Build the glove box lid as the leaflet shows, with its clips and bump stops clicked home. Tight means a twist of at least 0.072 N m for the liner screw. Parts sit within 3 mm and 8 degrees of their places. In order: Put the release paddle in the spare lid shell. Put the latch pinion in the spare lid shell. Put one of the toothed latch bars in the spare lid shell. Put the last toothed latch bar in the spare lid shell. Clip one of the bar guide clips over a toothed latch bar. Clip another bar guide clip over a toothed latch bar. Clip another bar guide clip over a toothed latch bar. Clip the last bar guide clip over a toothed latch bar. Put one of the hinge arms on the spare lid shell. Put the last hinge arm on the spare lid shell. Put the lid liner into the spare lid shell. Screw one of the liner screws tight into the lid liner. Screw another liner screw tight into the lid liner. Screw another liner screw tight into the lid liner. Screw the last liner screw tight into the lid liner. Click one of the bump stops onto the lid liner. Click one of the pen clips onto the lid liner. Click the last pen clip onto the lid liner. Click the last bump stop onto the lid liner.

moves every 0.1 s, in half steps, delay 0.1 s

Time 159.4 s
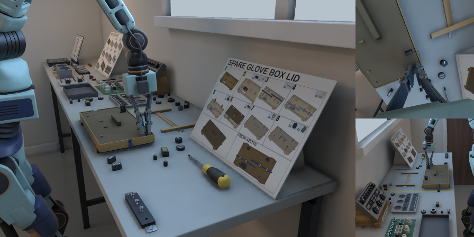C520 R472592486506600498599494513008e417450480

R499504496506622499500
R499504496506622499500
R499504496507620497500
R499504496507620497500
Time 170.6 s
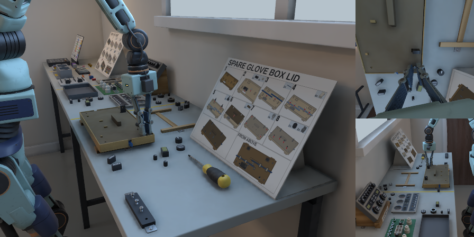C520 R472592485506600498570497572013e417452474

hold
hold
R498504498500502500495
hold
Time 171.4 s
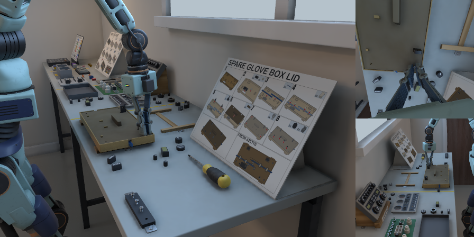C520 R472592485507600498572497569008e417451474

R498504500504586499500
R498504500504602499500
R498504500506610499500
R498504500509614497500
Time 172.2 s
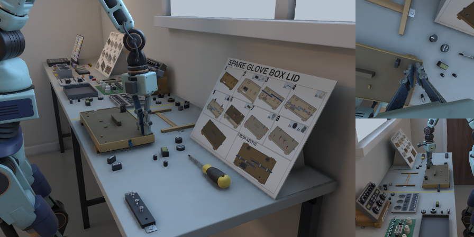C520 R472592485506600497571494430008e418450489

R500504498507612497500
R500504498509612497500
R500504498509614497500
R500504498507614497500
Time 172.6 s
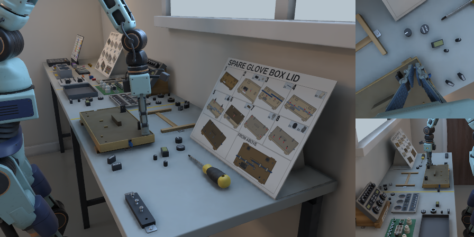C520 R472592485506600498496498400008e418450496

R500504498505612497500
R500504498507614497500
R500504498507614497500
R498504498507614497500
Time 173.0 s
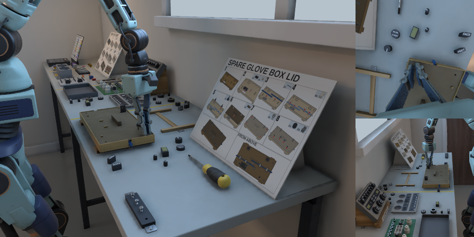C520 R472592486506600498424503435008e418451504

R498504498507614497500
R498504498507612497500
R498504498507614497500
R498504498506614499500
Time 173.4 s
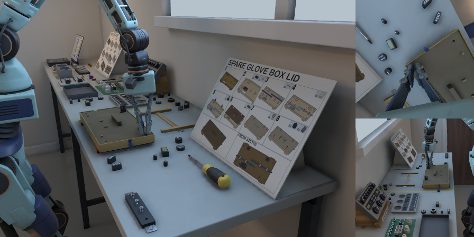C520 R472592485506600498401507513008e419453512

R498506498506614499500
R498506500507614497500
R500506500507608497500e504524549
R500506500506600499500
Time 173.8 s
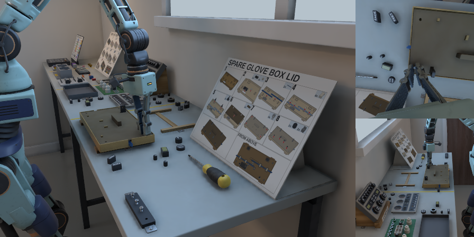C520 R471592485506600498441505581008e419457522

R502504500504572499505
R502502500500536498500
R502502500498494500500
R502502500498454502500
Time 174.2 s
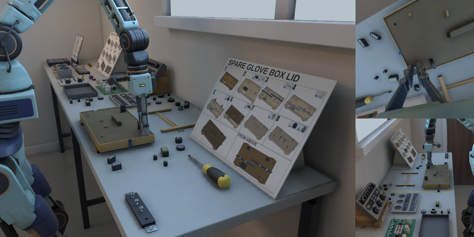C520 R471592485506600497465505594013e419459525

R502500500497424504500
R500502498497408504500
R502502498497398504500
R504502499497398504500
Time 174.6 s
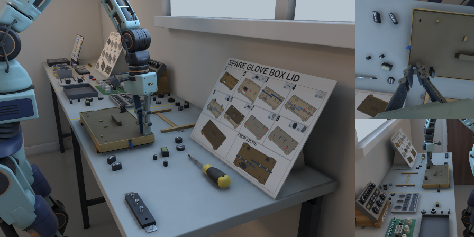C520 R471592485503600498415504553013e420456518

R504504503499396504500
R502504502499396504500
R501504504501402504500
R499504504502412502500
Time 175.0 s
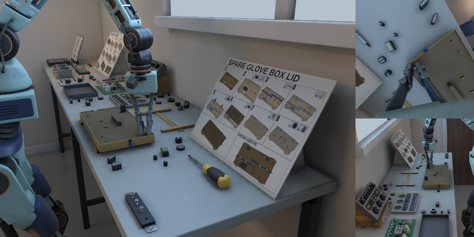C520 R472592485501600499402501478013e420454510

R500504502502436502500
R500506500500470500500
hold
hold
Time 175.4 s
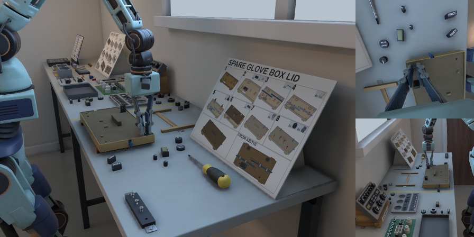C520 R471592485500600500413500450013e421453506

R502502498
R504498499500500500500
R504496499
R500498500500502500500
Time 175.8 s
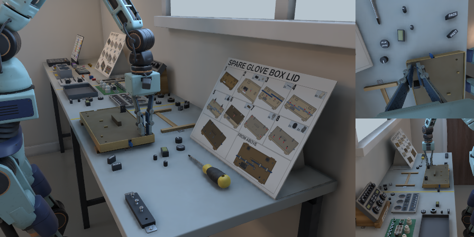C520 R472592485500600500413500450013e421453506

hold
R500502500
R500506500
R500508500
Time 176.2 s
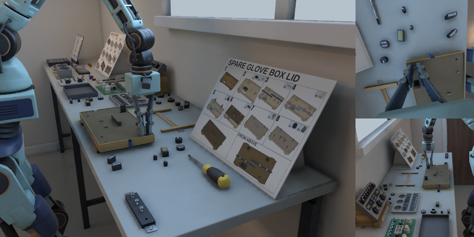C520 R472592485500600500413500451013e421453506

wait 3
R502504500
R502502500
hold
R502502500500500498494
R502502500500500498494
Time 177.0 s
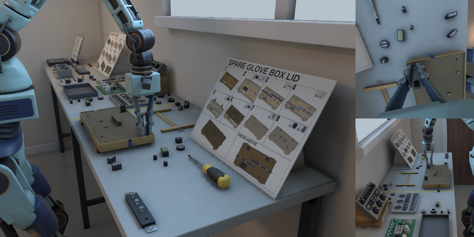C520 R472592485500600500413500451013e421453506

R502502500500500500488
hold
hold
hold
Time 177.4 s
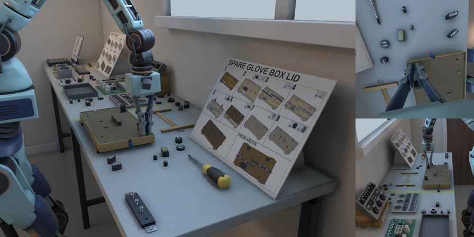C520 R472592485500600500413500450008e421454506

R500502500500502500500
R500502500500508500500
R500502500500514500500
R500500500500498500500
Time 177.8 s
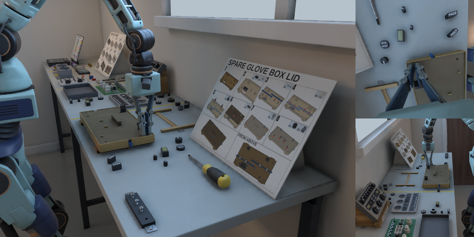C520 R472592485500600500411500454008e421454507

R500500500500492500500
hold
hold
hold
R500500500500510500500
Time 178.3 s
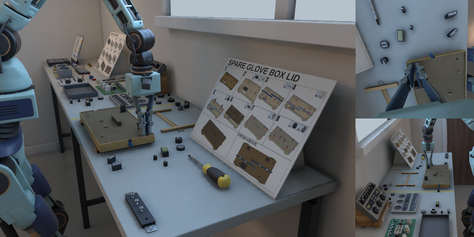C520 R472592485500600500412500452008e421454507

R500500500500518500500
R500500500500522500500
R500500500500522500500
R500500500500522500500
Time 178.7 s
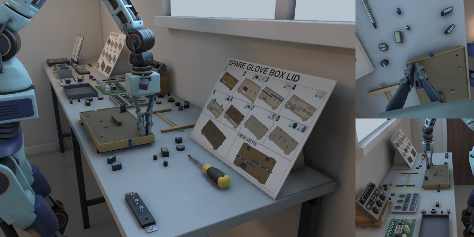C520 R472592485500600500407500463008e421454508

R500500500500520500500
R500500500500516500500
R500500500500510500500
hold
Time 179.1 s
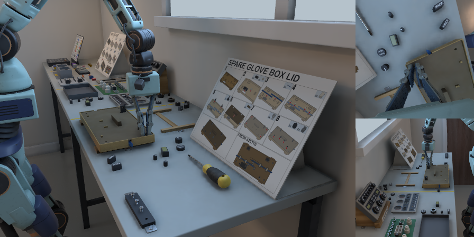C520 R472592485500600500403500476008e421454509

R500500500500502500510
R500500500500502500505
hold
R500500500
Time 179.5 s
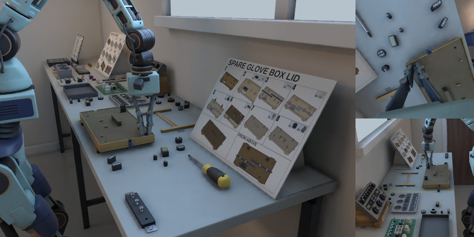C520 R472592485500600500403500477013e421454509

hold
hold
R500492500
R500480498500498500500
R502464490500492500500
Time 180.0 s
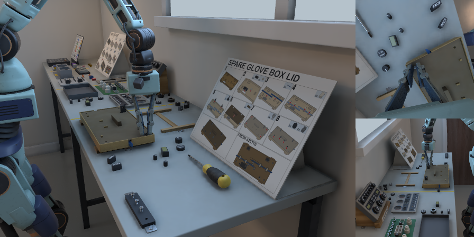C520 R472590485500600500403500477013e420453509

R501456478500484500500
R505460446500472500500
R506470412500460500505
R507486392500450500500
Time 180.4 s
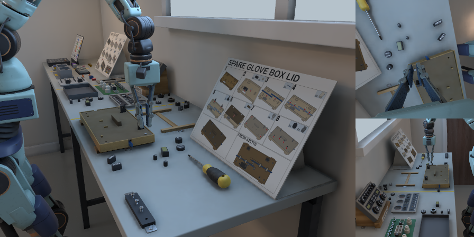C520 R473582473500600500410500457013e417450502

R506496384500440500500
R507500380500434500500
R508500376498430500500
R509500380498428500500
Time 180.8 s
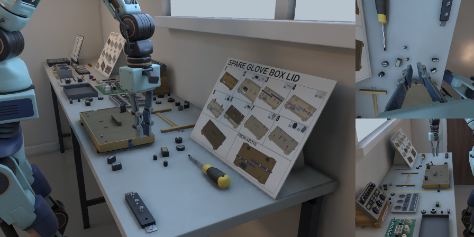C520 R474581447500600500440500420018e421452485

R507500380498426500500
R507500378500426498500
R507500378500428498500
R509502380498430500500
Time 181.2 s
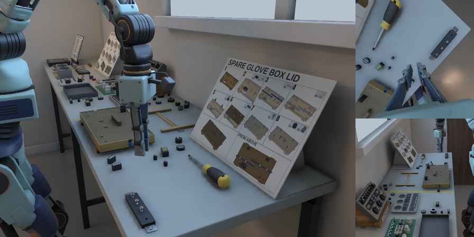C520 R475581420500600501491501400018e423458466

R508504384498434500500
R508510388498444498500
R506520402498454498500
R505534430498466498500
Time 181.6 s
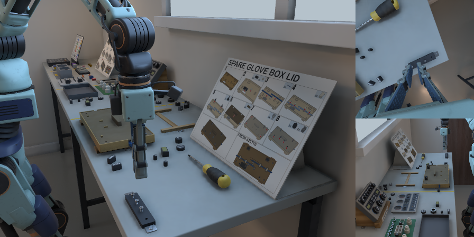C520 R477583396500600500534501406018e424469450

R504544462498478498500
R502538486498488500500
R501524496
R502512500
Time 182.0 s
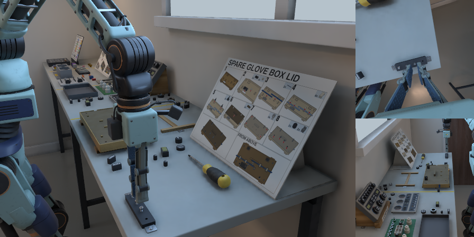C520 R477591391500600500544500410018e425475445

R500504502
hold
hold
hold
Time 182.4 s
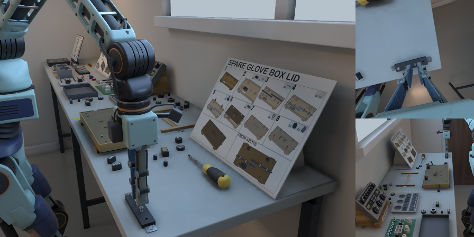C520 R477592391500600500544500410018e425475445

R500506500
R502512500
R502520500
R502524502
R500522502
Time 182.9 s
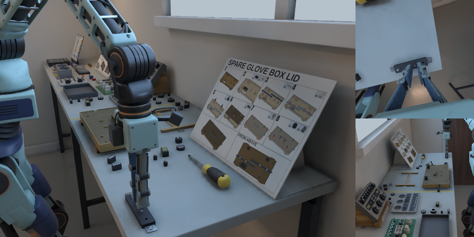C520 R477595391500600500544500410018e426477444

R500514500
R500508500
R500502500
hold
